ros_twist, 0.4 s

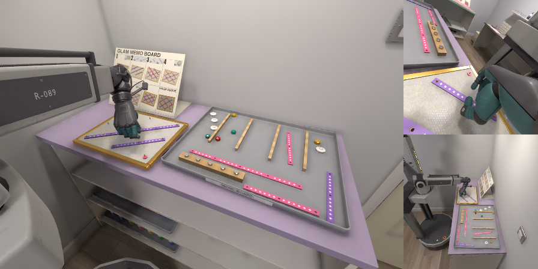R 479 143 49, 10 -9 -99, -73 -69 -1, 6, tips 18 30 104, 18 65 105, 7 36 87, -9 31 78, -18 32 70. Base. Camera 124 -349 458, 69 42 -58, 51 -86 -1

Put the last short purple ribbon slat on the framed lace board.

twist: {linear: {x: -0.001, y: 0.000, z: 0.067}, angular: {x: -0.02, y: 0.01, z: 0.00}}
gripper: {position: 0.006}
thumb: {thumb_x: 0.000, thumb_y: 0.000, thumb_z: 0.000}
index: {index_x: 0.000, index_y: 0.000, index_z: 0.000}
middle: {middle_x: 0.000, middle_y: 0.000, middle_z: 0.000}
ring: {ring_x: 0.000, ring_y: 0.000, ring_z: 0.000}
little: {little_x: -0.002, little_y: -0.001, little_z: 0.003}
cmd_vel: {linear: {x: 0.000, y: 0.000}, angular: {z: 0.000}}
